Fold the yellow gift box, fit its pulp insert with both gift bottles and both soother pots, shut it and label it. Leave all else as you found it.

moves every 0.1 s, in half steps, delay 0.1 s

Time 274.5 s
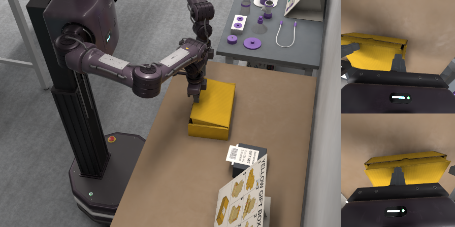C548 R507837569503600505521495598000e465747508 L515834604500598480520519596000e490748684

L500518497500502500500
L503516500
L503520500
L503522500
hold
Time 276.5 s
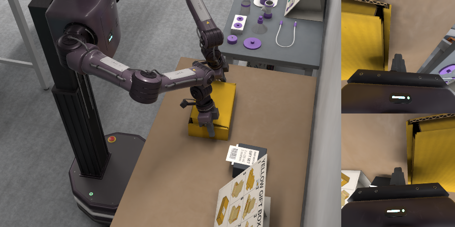C548 R521850532519594473525522594000e462747503 L539851612529594517514478597000e496750661

R499500502
hold
hold
hold
hold
R496500502 L494500500
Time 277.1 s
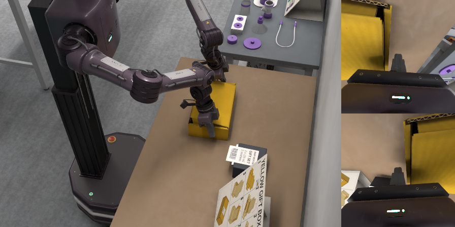C548 R521851532520594473526522594000e463748504 L539851612529594517514478597000e496751662

hold
L496498502
hold
hold
R486454507514496505500 L497492495493502502500
R473412519526494510500 L495486488483504504500
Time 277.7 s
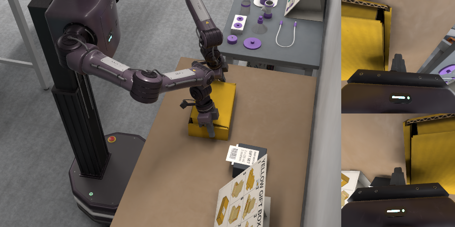C548 R521851532520594473526522594000e463749504 L538851612529594517514478597000e496751662

R466416548528496511500 L493482486480504504500
R460444579524498513500 L495484488483506504500
R460464600519498511500 L498490493489504501500
R463478609516498512500
R466488606515498510500
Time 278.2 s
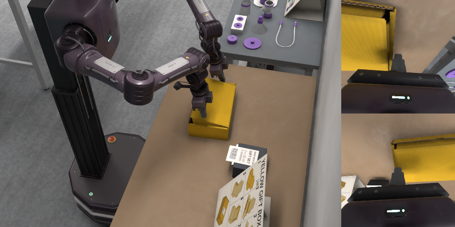C548 R512834548511599495522502598000e459743498 L538847608527596502519492598000e495749670

R470494596513498509500e527506542 L497498500
R481512574
R496526550503500503500
R500528524
R500520506
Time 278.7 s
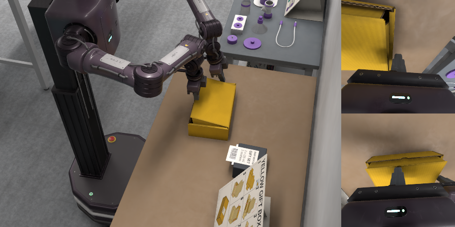C548 R507835571504600504521495598000e466746509 L537847609527596502519493598000e495750670

R498516499
R498524499
R500530497
R500536497 L501502498
R500536497 L501502496
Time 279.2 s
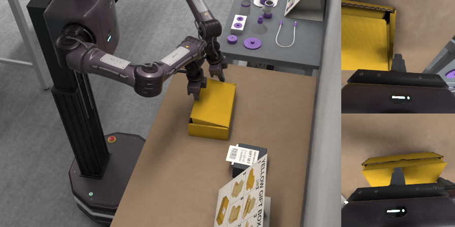C548 R507837572504600504521495598000e466747510 L537847608527596502519493598000e495750670

L501502490
L501500487
L499500489
L501500490
hold
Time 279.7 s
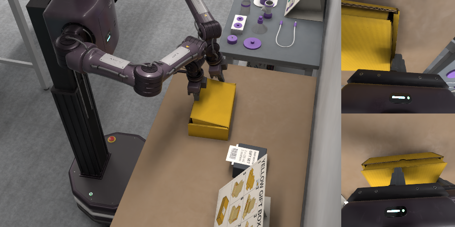C548 R507837572504600504521495598000e466748510 L537847607527596503518492598000e495750668

hold
L503500497e501490498
R500532497 L505500504e500492503
R500508497 L505500510
R499486492500502497500 L502496513497498503500
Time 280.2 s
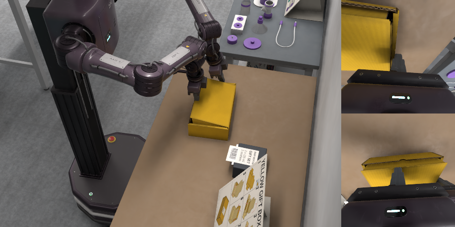C548 R507837572503600504521495598000e466748511 L537848607527596502519493598000e495749668

R500482457501504493500 L487480512485488508500
R498486421501504487500e461484432 L465466509470478513500
R492492406502504486500 L451468508464472517500
R495494405502506486500 L449480503466470518500
R501498405501506487500 L450496499467470519500
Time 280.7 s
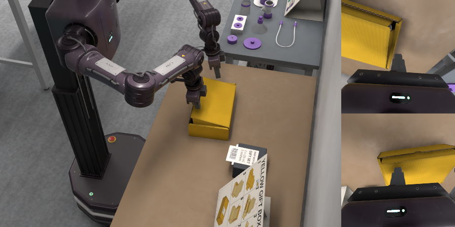C548 R507834555512599505524492597000e459745497 L531842610517597485501515599000e491749683

R503504412501504490500 L454508497470470519500
R504530447501504493500e473506476 L471512493481482513500
R505550486e500520503 L488512489493494505500
R503542505e511522512 L497508492
R501524511
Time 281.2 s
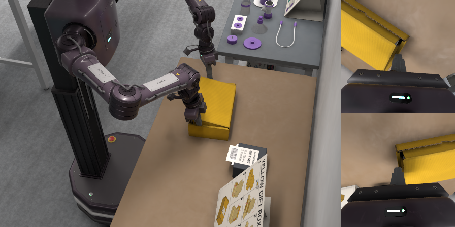C548 R508841541518598505527490596000e448747486 L523844608511595470481531593000e485753693

R499508510 L495500496
R498500509 L494498492
R499498510 L494498489
R499498513 L495498485
R501498511 L495498488
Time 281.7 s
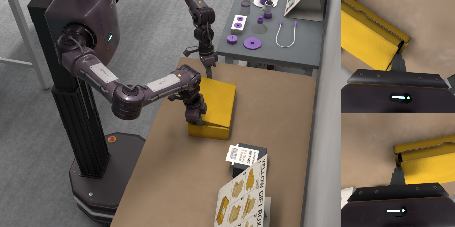C548 R509843543518598504527491596000e450749488 L523844607511595471481531593000e485754691

R501498511 L496498489
R502498513 L496498489
R501498514 L495498488
hold
hold
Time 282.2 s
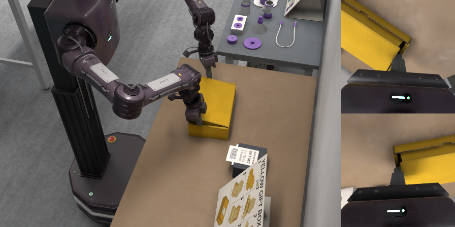C548 R509843543518598503527492596000e450749489 L523844606511595472481530594000e486754690

hold
R500498506 L497498495
R498498499 L499498502
R498498496 L499498504
R497498495 L499498504
R497498495 L499498504
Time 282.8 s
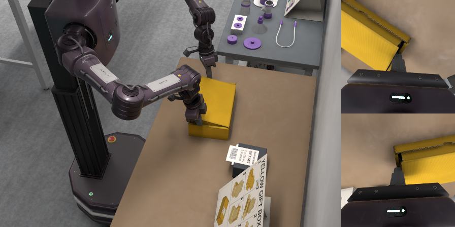C548 R509843542518598504527491596000e449749488 L523844607511595471481531593000e485754691

R497498495 L500498506
R495494490 L501494508
R494486489 L499488513503504500500
R487462502500496506500 L493466508513520498500e516472482
R482440521501492511500 L487448497524534494500
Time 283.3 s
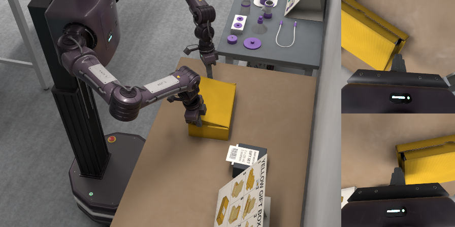C548 R508842540519598505526490596000e448748486 L523843609510595471483530594000e485753693

R480452547501492514500e535478530 L473450473527542497500
R479480567500494516500e549490548 L459468456527542502500
R486504562499496513500e544502547 L460494449522532506500
R493520544501496508500 L468516451513522506500
R496524523 L478524470507512504500
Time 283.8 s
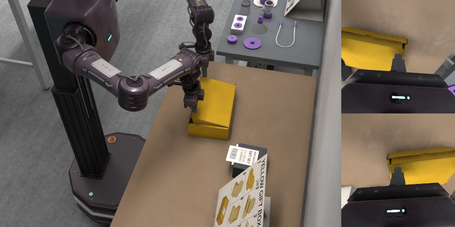C548 R504834553506600506522493597000e455744493 L516834601504599489516510598000e493745676

R498520509500500500500 L491520489
R496522502 L496524499
R497528503 L497530500
R499530502 L497530500
hold
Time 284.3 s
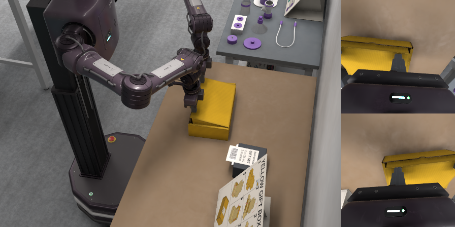C548 R504837555506600506521493598000e458746496 L513837598502600493521507597000e495747670

hold
L498506499
L502488504
R497530500 L526482528501500493500
R497534500 L558486556503498484500e492478533
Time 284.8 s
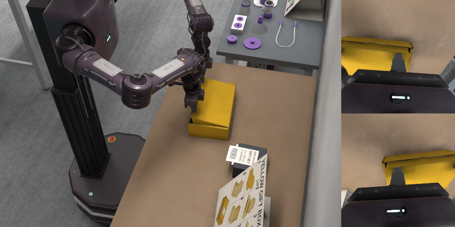C548 R504837555504600506521493598000e458746497 L513837598501600493522506597000e495747670

R497536500 L574502562507498480500
R497538500 L580514551508498478500
L580534527510498477500
L571548504511496475500
L542550489509498484500
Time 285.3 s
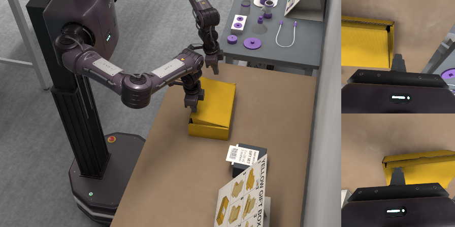C548 R504837555504600506521493598000e458746497 L532839611520598500520496598000e494745674

L513542485
L500524484
L496508486
L498500485498500499500
L499500486
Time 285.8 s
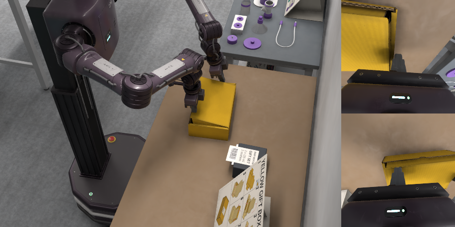C548 R504837555504600506521493598000e458746497 L537847607527596504519491598000e495750667

hold
L499500489
R497538503
hold
L499500492
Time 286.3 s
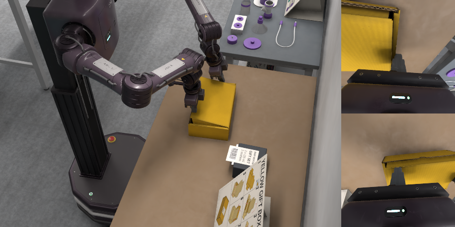C548 R504837555504600505521494598000e458746497 L537847607527596504519490598000e495750666

L501500498e501492498
R497534503 L502502504
R497510500 L503502508
R497486495503502497500 L499498513497498503500
R502484467505514491500 L473476516486496509500
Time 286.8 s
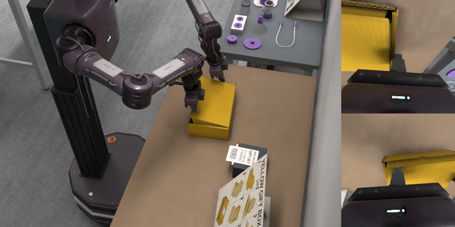C548 R504837555504600506521493598000e458746497 L538848608527596503519491598000e495749667

R509488438510528485500e447498443 L441456512476494516500
R509496426513534482500e433500436 L429466505478494516500
R510504431513532482500 L437490496487494512500
R509530463508520488500 L463508491
R510550498 L489514488
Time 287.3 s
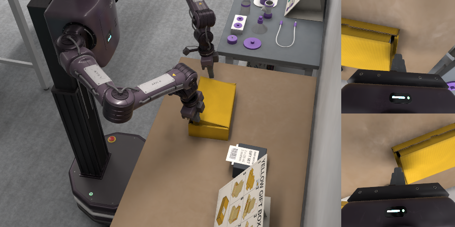C548 R507836540520597512543480588000e443746483 L524842609516598490514508599000e491747682

R508542512500502500500
R504522514 L499504502
R498506511 L494498500
R496500510 L494498495
R498498511 L495498490
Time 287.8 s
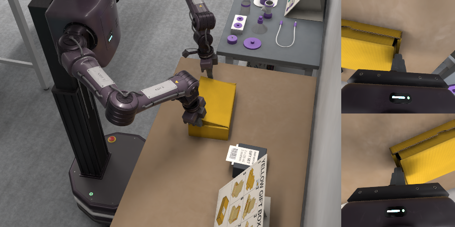C548 R508844542520597512544480587000e444751484 L524844607515598490514508599000e492748681

R501500511 L497500492
R501500511 L497500492
L497500492
R502500510 L496500489
R501498511
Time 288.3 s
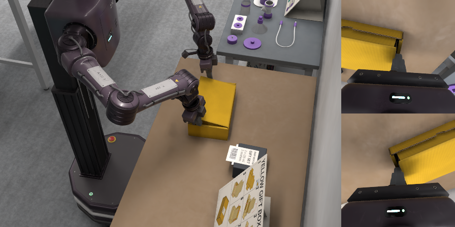C548 R508844543520597512544480587000e445751485 L523844607515598491513507599000e492749679

L496500489
hold
hold
R501500511
R502500513504498498500
hold
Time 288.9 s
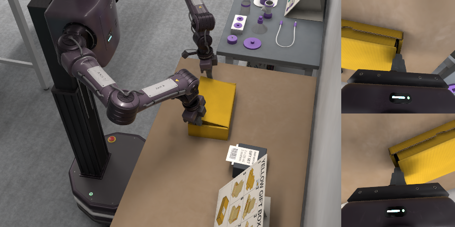C548 R508844543520597511545481587000e446751485 L523844607516598491513507599000e492749679

hold
R501498514504500498500
hold
L498498487
hold
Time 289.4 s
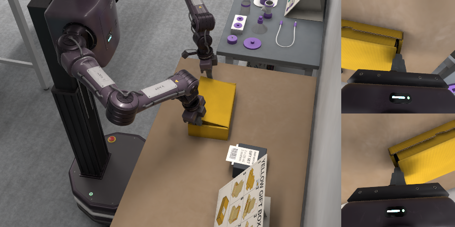C548 R508844543520597512544480587000e445751485 L523844607516598491513507599000e492749679

hold
hold
R502500515506500500500
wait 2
R501498517504498498500
L496498486
R503498518
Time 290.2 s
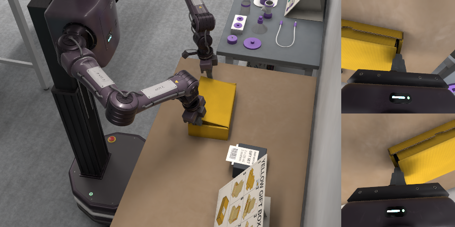C548 R509844543520597514544479587000e445751484 L523844607515598492513506599000e492749679

hold
hold
R503500518507500498500
R501500520
L495498485
R501498520504498498500
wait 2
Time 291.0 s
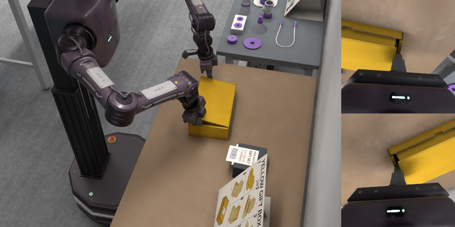C548 R509844543521597515545477587000e444752484 L523844607516598492513506599000e492749679

hold
R503498521507498498500
hold
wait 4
R502498523507500498500
hold
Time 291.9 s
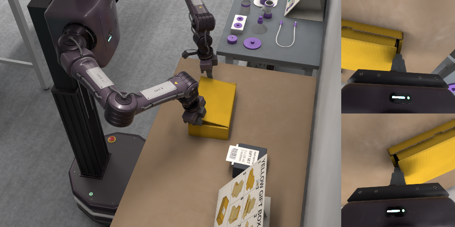C548 R509844544521597516544476586000e444752484 L523844607516598492513506599000e492749679

hold
R502498523507498498500
hold
L495498482
hold
hold
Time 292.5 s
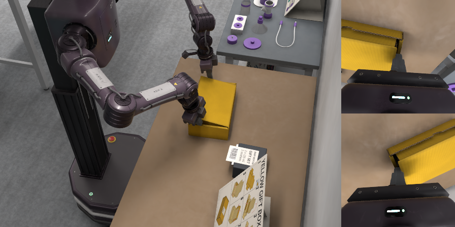C548 R509844544521596517545475586000e443752483 L523844607516598492513506599000e492749679

R502498523507498498500
hold
hold
R502498523507498498500
hold
hold
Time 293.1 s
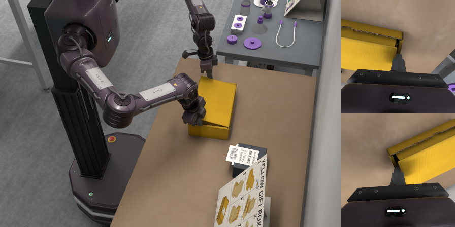C548 R509844544522596518544474586000e443752483 L523844607516598492513506599000e492749679

R503498524504498498500
R503498524501498498500
hold
hold
L493498481
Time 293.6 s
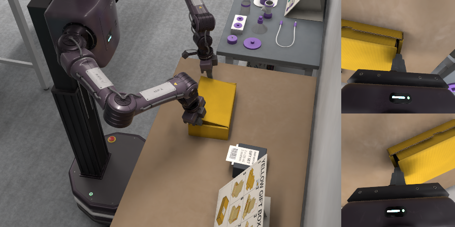C548 R509844544521596517544475586000e443752483 L523844607516598492513506599000e492749679

R502498525
hold
hold
L494498479
R503498527
L493498478
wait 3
R503498527510498498500
hold
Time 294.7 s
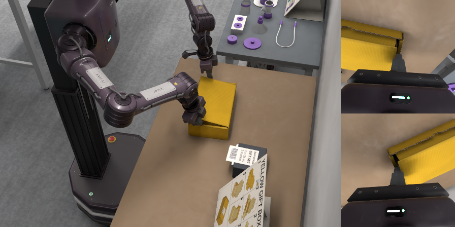C548 R509844544521596517544475586000e444752484 L523844607516598492513505599000e492749678

hold
R502498528
R502498528507498498500
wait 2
R503498530510498498500e509498505
Re506502505
hold
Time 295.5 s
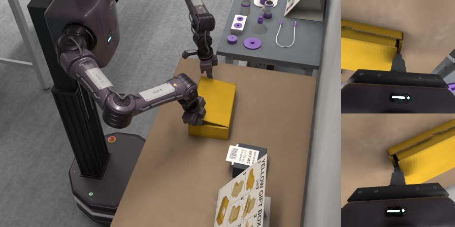C548 R509844544522596519544473585000e443752483 L523844607516598493513505599000e492749678

hold
hold
R503498530508498497500
R503498530510498498500 L493498475
hold
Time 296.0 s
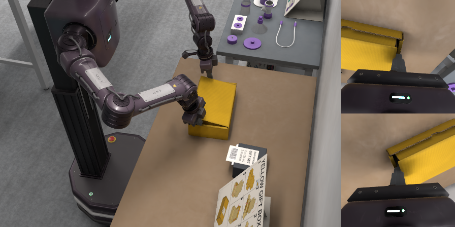C548 R509844544522595520544471585000e442752482 L524844607516598493513505599000e492748678

hold
R503498524501498498500 L493498481
R501496520497498500500 L495498485
R501496517 L495496485
R501494520 L495494485
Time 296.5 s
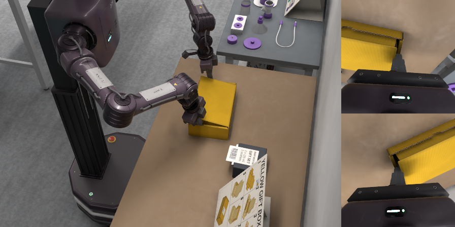C548 R509844544521596518544474586000e443752483 L524844607516598492513506599000e492749679

L495494485
hold
hold
hold
R503494521507500498500 L495494482
R503494524508500497500 L494494479
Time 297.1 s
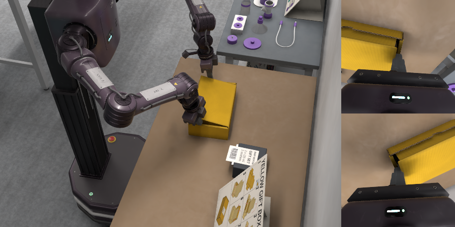C548 R509844544521596518544474586000e443752483 L524844607515598492513506599000e492748679

R503494524
hold
hold
R503494527507498498500 L491494476
R505494531508498497500 L491494474
hold
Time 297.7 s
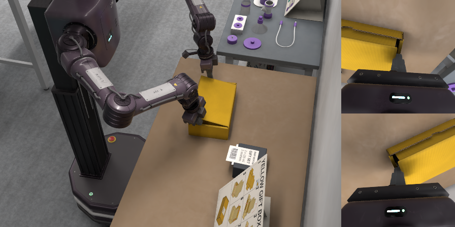C548 R509844544521596519545473585000e443752483 L524843607515599492513506599000e492748679

hold
R505494534508498497500 L492494472
R505494537 L492494469
hold
hold
hold
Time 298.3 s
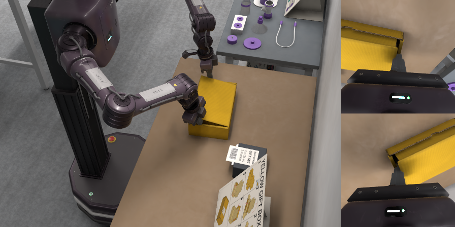C548 R509844545522596520545472585000e443752483 L524843607516599493513505599000e492749678

hold
hold
hold
R505494537511498496500 L491494468
hold
R505494537
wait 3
R504494532 L491494471
R503494527 L491494476
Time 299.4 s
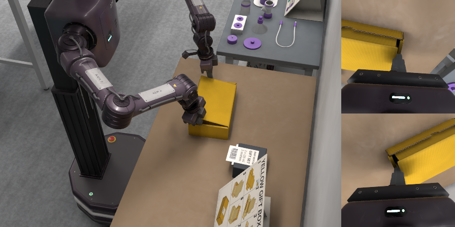C548 R509844545522595521545471585000e442752483 L524844607516599493513505599000e492749678

R502494523 L493494481
R501494520 L495494485
R501490520 L495492485
R503488518 L495490485
R502490515 L498492487
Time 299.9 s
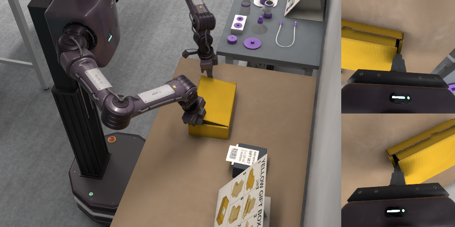C548 R509844545522595522544470584000e441753482 L524843608515598492513506599000e492749679

R501492511 L498494490
R499494507 L497496495
R499494504 L498496499
R499496502 L499496502
R498496499 L499498504
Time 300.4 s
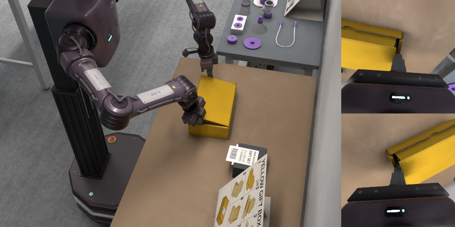C548 R509843544523595523544469584000e440752481 L524843608515598491514507599000e492748680

R498496496 L500498506
R498496496498498499500 L506498505500502500500
R500498497487488499500e524484513 L538498502509508505500
R500500497475478502500 L571500495518512510500e530486414
R502500494468476504500 L571506485518510510500
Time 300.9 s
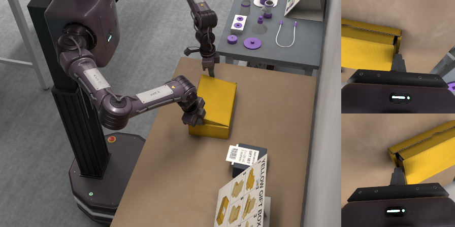C548 R509843543522595521540471587000e441751482 L528842609514599492516505599000e492748678

R502500494469476502500 L555512479513506506500
R500496497480484501500 L526514486507502504500
L504510498
R496496502498500499500 L497510503
L496514505
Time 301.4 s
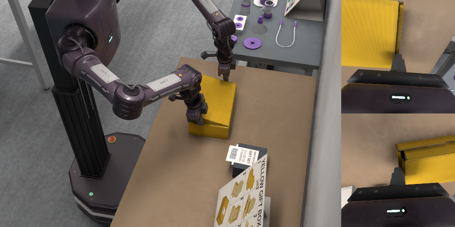C548 R509843542518598504525491596000e450748488 L540845605507600502521497598000e497748661

L496510505
L496506505
L496500505
L492494506497498500500
L470486519484486497500
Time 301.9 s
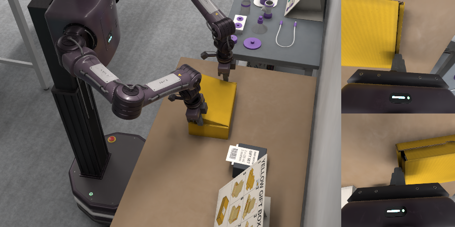C548 R510843542519598504525491596000e450748488 L540845605507600502521497598000e497748661

L445478529470472495500
L430486529467470495500e461512620
R496498505 L430498516473478495500e462512589
L453506502484488497500
L482506490
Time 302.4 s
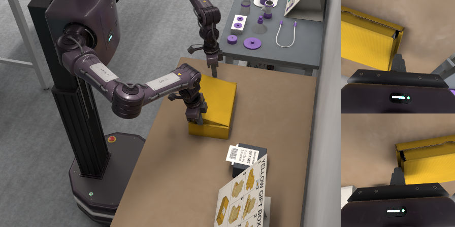C548 R509842543519598504525491596000e450748488 L527842610513597482502518598000e489749686

R501500498 L496502486
R500500506 L498500490
R499498510 L497498495
R498498509 L494498495
R498496509 L495498493
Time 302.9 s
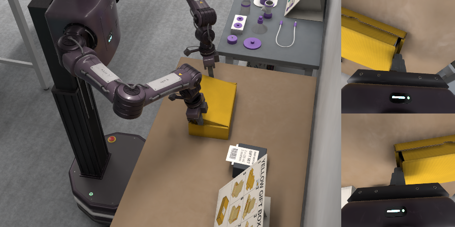C548 R510843543519598504526491596000e451748489 L525843608513597480500520598000e489750687

R499496507 L495498493
R501496508 L495498493
L497498495
L497498495
hold
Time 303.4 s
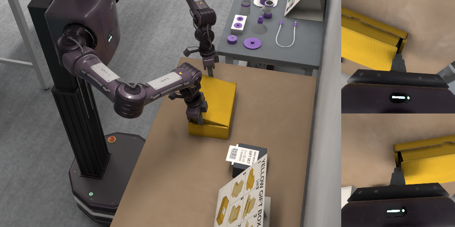C548 R510843544519598503526492596000e451748489 L524843607513597480500520598000e489751686

hold
hold
R501496508 L497498495496498502500
L495498493496496502500
R499496510
L495498493497498500500
